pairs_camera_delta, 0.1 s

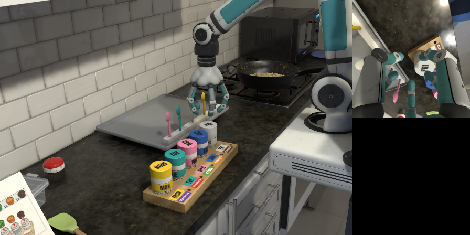R 103 -32 1296, 4 93 37, -42 35 -84, 64, tips 0 -40 146, 38 -12 146, 24 33 146, -23 32 146, -37 -12 146. Base. Camera 616, -4 -92 -38

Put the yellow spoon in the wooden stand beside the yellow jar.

position x=-1 y=-40 z=+47 rotation rx=-0.6 ry=-6.2 rz=-2.4 grip=+2 thumb thumb_x=+0 thumb_y=+0 thumb_z=+0 index index_x=+0 index_y=+0 index_z=+0 middle middle_x=+0 middle_y=+0 middle_z=+0 ring ring_x=-1 ring_y=+1 ring_z=+0 little little_x=-1 little_y=+0 little_z=+0 | base forward=+0 left=+0 turn_left=+0.0
